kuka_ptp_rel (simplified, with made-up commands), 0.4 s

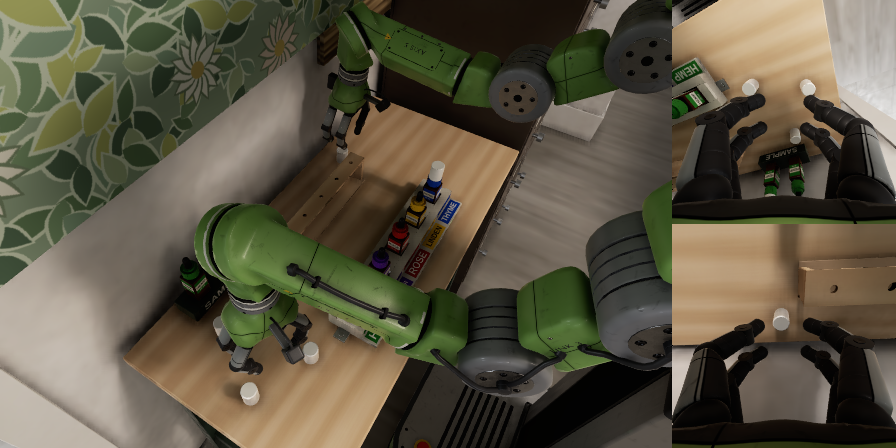R joints -2 24 14 59 143 112 55, 612 -182 90, 9 0 -100, 0 100 0, 42, tips 19 -29 147, 18 29 146, -18 28 147, -18 -29 147. L joints 21 -2 19 99 110 159 -23, 426 328 139, 0 0 -100, 38 92 0, 42, tips 19 29 147, 18 -29 147, -18 -28 146, -18 29 146. Torso joints 839. Base. Camera 208 511 763, 32 -53 -78, -84 -54 2

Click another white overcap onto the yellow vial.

R: PTP_REL {A1 0.13, A2 5.84, A3 -5.31, A4 -7.10, A5 4.41, A6 -9.53, A7 3.64}
R: GRIP(42.1)
L: PTP_REL {A1 0.07, A2 -0.24, A3 0.15, A4 0.17, A5 -0.08, A6 0.12, A7 -0.16}
L: GRIP(42.3)
